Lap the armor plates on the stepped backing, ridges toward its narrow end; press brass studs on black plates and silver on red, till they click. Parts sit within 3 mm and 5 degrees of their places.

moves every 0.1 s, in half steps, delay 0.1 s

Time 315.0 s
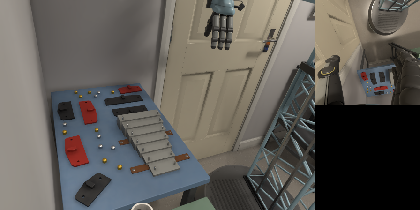C532 R570565501500600499513499401152t500408676i530590678m500590678r470590678e583381500

hold
Ri500503499r500503499
Ri500513494r500513494
Ri500520490r500520490
Ri500528483r500528483
Ri500522485r500522485
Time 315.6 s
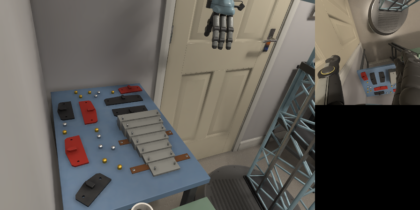C532 R570565501500600499513499401152t500408676i530606671m500590678r470606671e583381500

Ri500512491r500512491
Ri500506495r500506495
Ri500503497r500503497
hold
R500492498t500504500i500502498m500497500r500502498e513494505
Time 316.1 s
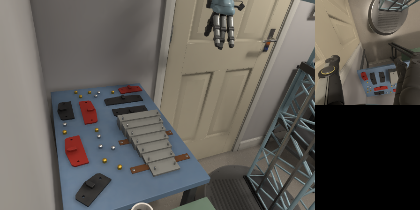C532 R570565501500600499513499401152t500407676i530622659m500590678r470622659e583381500

R498480496500502500500t500507500m500493500e538486516
R488470487500510500500t500510500m500490500e546480515
R477466472500522500500t500510499m500490499
R459474456500534500500t500510499m500490499
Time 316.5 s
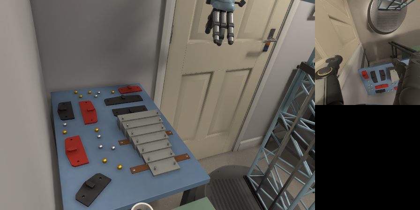C532 R569561499500600500507500400142t500416676i530622660m500581679r470622660e589378502

R441488440500546500500t500508500m500490500
R430498430498552500500t500507500m500490500
R423502422498556500500t500506500m500489500
R420502417500560502500t500507500m500489500
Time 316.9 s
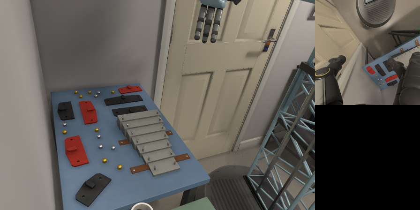C532 R556558486500600499472499404120t500426676i530622660m500568678r470622660e584376493

R415500409500564502500t500507500m500488500
R408498404500566500500t500508500m500488500
R408498404498566500500t500508500m500488500
R409500408498566502500t500509499m500489497
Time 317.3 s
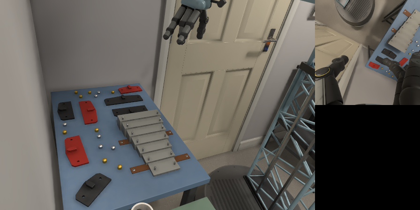C532 R537558467500600500431500428098t500433676i530622660m500554678r470622660e570377477

R411500407500566502500t500509500m500489492
R411498406500566500500t500509500m500489488
R411498406498566500500t500510500m500489485e462520428
R409500410498564502500t500510500m500490490e464522428
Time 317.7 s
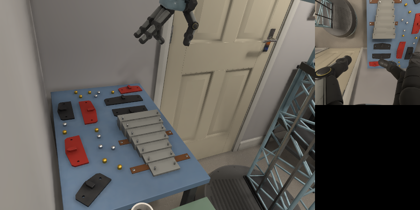C532 R517558447501600500404501471073t500443676i530622660m500539668r470622660e560381460

R409500410500564502500t500510496m500490494e465524421
R411498406500566502500t500510491m500490499
R413498407500566502500t500511486m500494499
R420500415500562502500t500510485m500495500
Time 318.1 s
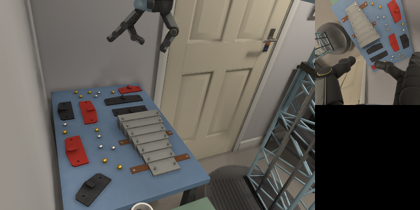C532 R497558427500600500402500521047t500456671i530622660m500527660r470622660e552386443

R430500430500554502500t500510490m500497500
R446502446498542502500t500508495
R466502464498528502500t500507499
R482502480500516502500t500506500
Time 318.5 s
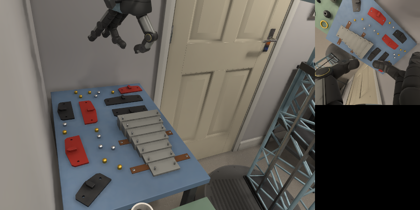C532 R483559413500600500417500555032t500468657i530622660m500523660r470622660e547392428

R491502493t500506501
R498502498500502500500t500503500m500497499
R500500502t500499500m500499500
Rt500502500
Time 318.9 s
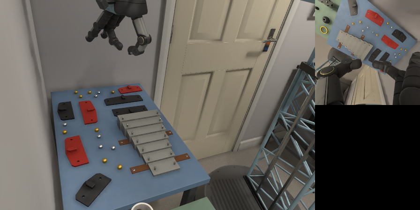C532 R482559411500600500420500560025t500473658i530622660m500522660r470622660e546394424

Ri500504496m500502500r500504496
Rm500501500
hold
hold
R500486498
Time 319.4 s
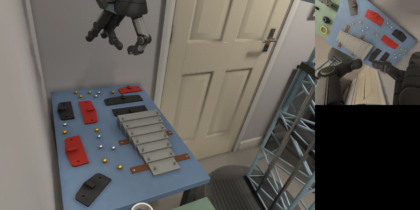C532 R482559412500600500420500560025t500475658i530622659m500523660r470622659e546394425

R501472492500504500500
R498452480500516500500
R494444464502528500500
R490456445502542500500
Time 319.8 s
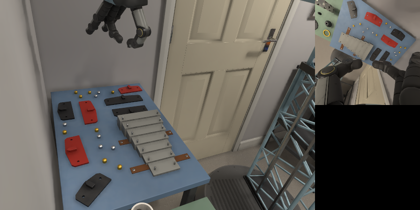C532 R481551409500600500425500566025t500475658i530622659m500523660r470622659e549390423

R486476427502556498500
R482492413502564498500e505518421
R481498408504568498500e503528417
R481500406504568496500e502532415
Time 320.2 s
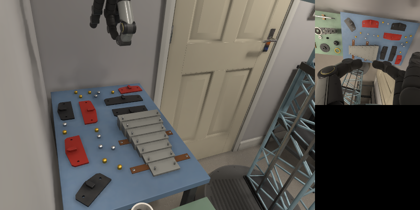C532 R478547393502600502459499591025t500475658i530622659m500523660r470622659e552390409

R481500404502568496500e505536417
R479500404502570498500e505538423
R481502406502570498500e506540429
R481500408500568498500e505540435
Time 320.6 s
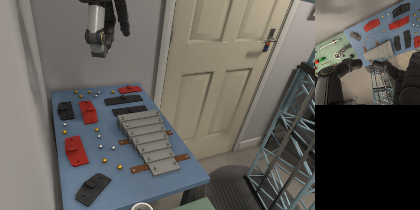C532 R473547372506600502511498599025t500475658i530622659m500523660r470622659e552397391

R482500413500566498500
R483500425500560498500
R487502439498548498500
R491502461498534498500
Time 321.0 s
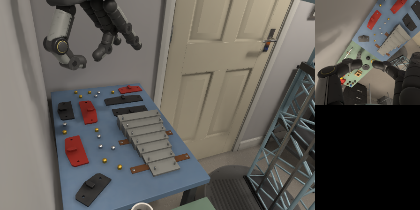C532 R470547354508600499555497584025t500475658i530622659m500523660r470622659e553406378

R496504478498520500500
R497502490498508500500
hold
R500500502500500500500
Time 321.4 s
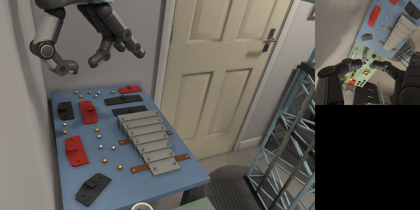C532 R468548350508600497565497576025t500475658i530622659m500523660r470622659e553409375

hold
hold
hold
R500500500
R500506500e500506500
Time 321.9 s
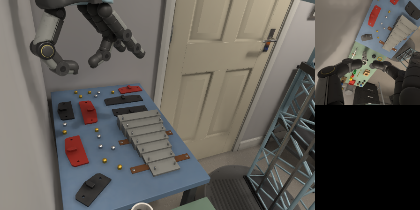C532 R469548350508600497565497576025t500475658i530622659m500523660r470622659e553409375

R500514500e500514500
R500524500e500524500
R500530500e502530502
R500538500e502538502
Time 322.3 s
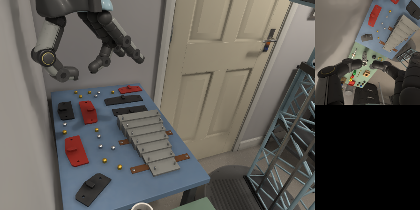C532 R469552350508600497565497576025t500475658i530622659m500523660r470622659e553412375

R500544502e500542500
R500550502e498544498
R500548500e498542498
R500538500e500538500
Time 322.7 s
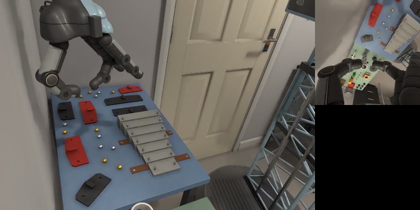C532 R469562350508600497565497576025t500475658i530622659m500523660r470622659e553421375

R500538500e502538500
R500538502e502538500
R500540500e500538500
R500536500e500536502
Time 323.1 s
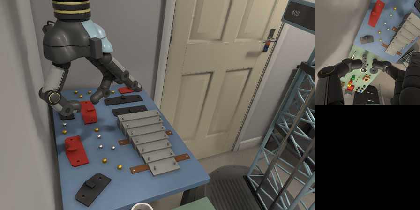C532 R468570350508600497565497576025t500475658i530622659m500523660r470622659e553430374

R502536500e502536502
R500540502e502540500
R500540500e502540500
R500538500e502538500
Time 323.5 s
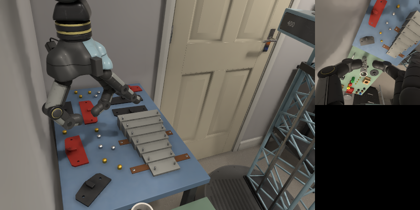C532 R469579350508600497565497576025t500475658i530622659m500523660r470622659e553439375

R500536500e502538500
R500542500e500540500
R500540500e500538502
R500540502e500538502
